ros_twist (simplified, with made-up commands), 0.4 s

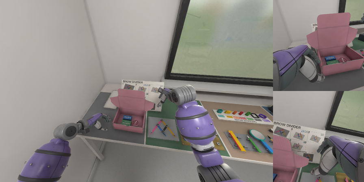R 560 -131 222, 15 32 -93, 94 -34 4, 57, tips 15 11 125, 21 82 125, 4 83 125, -12 83 122. L 456 196 108, 10 -50 -86, -99 2 -13, 37, tips 15 -21 125, 21 -73 126, 4 -73 125, -12 -74 122. Base. Camera 153 3 635, 77 3 -64, 3 -100 0

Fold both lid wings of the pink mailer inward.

right_twist: {linear: {x: 0.024, y: 0.025, z: -0.012}, angular: {x: 0.46, y: -0.22, z: -0.44}}
right_gripper: {position: 0.038}
right_thumb: {thumb_x: 0.000, thumb_y: -0.003, thumb_z: 0.000}
right_index: {index_x: 0.000, index_y: -0.009, index_z: 0.000}
right_middle: {middle_x: 0.000, middle_y: -0.009, middle_z: 0.000}
right_ring: {ring_x: 0.000, ring_y: -0.011, ring_z: 0.000}
left_twist: {linear: {x: 0.173, y: 0.078, z: 0.091}, angular: {x: -0.46, y: 0.05, z: 0.45}}
left_gripper: {position: 0.037}
left_thumb: {thumb_x: 0.000, thumb_y: 0.000, thumb_z: 0.000}
left_index: {index_x: 0.000, index_y: 0.000, index_z: 0.000}
left_middle: {middle_x: 0.000, middle_y: 0.000, middle_z: 0.000}
left_ring: {ring_x: 0.000, ring_y: 0.000, ring_z: 0.000}
cmd_vel: {linear: {x: 0.000, y: 0.000}, angular: {z: 0.000}}
